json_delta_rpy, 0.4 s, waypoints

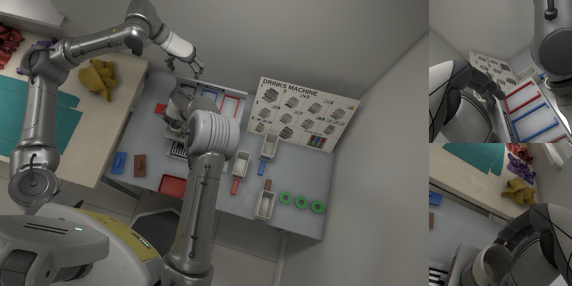R 540 164 237, 1 0 -100, -4 100 0, 51, tips 13 16 134, 26 83 135, 7 84 135, -11 47 60. L 654 177 460, 0 0 -100, -35 94 0, 73, tips 11 -6 134, 26 -96 136, 7 -96 135, -11 -44 71. Base. Camera 258 -215 1271, 27 19 -94, 56 -83 0

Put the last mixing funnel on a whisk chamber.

{"right": {"position": {"x": -0.3, "y": 0.3, "z": -10.0}, "rotation": {"roll": 0.0, "pitch": -0.1, "yaw": 0.0}, "grip": 0.35, "thumb": {"thumb_x": 1.0, "thumb_y": 14.9, "thumb_z": -2.0}, "index": {"index_x": -0.7, "index_y": -7.9, "index_z": -1.0}, "middle": {"middle_x": -0.4, "middle_y": -7.2, "middle_z": -1.2}, "ring": {"ring_x": 0.0, "ring_y": -0.7, "ring_z": 0.3}}, "left": {"position": {"x": -0.1, "y": -0.2, "z": 0.0}, "thumb": {"thumb_x": -0.1, "thumb_y": 0.2, "thumb_z": 0.0}, "index": {"index_x": 0.0, "index_y": -0.6, "index_z": 0.0}, "middle": {"middle_x": 0.0, "middle_y": -0.6, "middle_z": 0.0}, "ring": {"ring_x": 0.0, "ring_y": -0.2, "ring_z": -0.2}}, "base": {"forward": -0.1, "left": 0.0, "turn_left": 0.0}}
